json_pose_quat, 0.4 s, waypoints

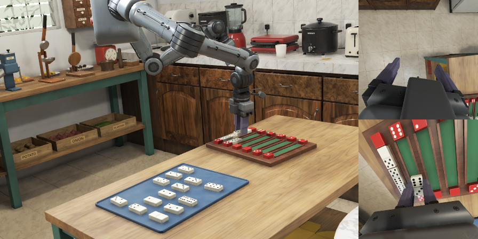R 428 -337 890, -3 10 -99, 36 -93 -10, 26. L 580 255 1057, 41 8 -91, 33 -94 7, 94. Base. Camera -57 -2026 1434, 14 95 -27, 98 -17 -8
{"right": {"position": [0.428, -0.337, 0.890], "rotation": [0.050, -0.982, -0.183, 0.007], "gripper": 0.026}, "left": {"position": [0.580, 0.255, 1.057], "rotation": [0.001, -0.961, -0.174, -0.214], "gripper": 0.094}, "base": [0.000, 0.000, 0.000]}

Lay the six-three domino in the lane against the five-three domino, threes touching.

{"right": {"position": [0.449, -0.312, 0.882], "rotation": [0.054, -0.968, -0.245, 0.010], "gripper": 0.000}}
